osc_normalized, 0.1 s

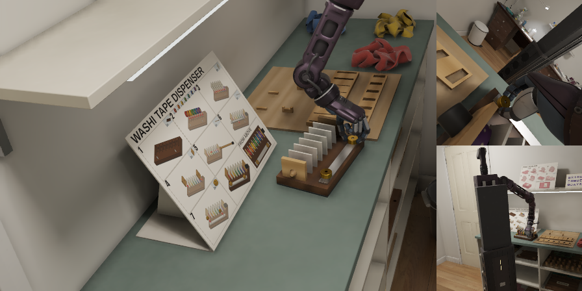R 100 -417 45, 1 6 -100, -65 76 4, 20, tips 12 22 105, 20 56 106, 5 55 106, -9 34 55, -18 33 50. Base. Camera 847 486 785, -33 -78 -53, -87 47 -14

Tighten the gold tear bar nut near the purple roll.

[0.000, 0.000, 0.000, 0.000, 0.000, 0.000, 0.89, 0.005, 0.063, -0.022, -0.005, -0.032, -0.011, 0.000, -0.030, -0.011, -0.004, 0.000, -0.010, 0.004, 0.000, -0.008, 0.000, 0.000, 0.000]
